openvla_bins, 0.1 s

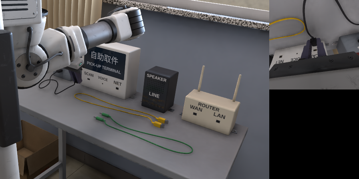R -255 -45 1249, 13 71 69, -85 -28 45, 17. Camera 531, 10 -92 -39

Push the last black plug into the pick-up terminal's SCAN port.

129 128 129 128 128 128 22
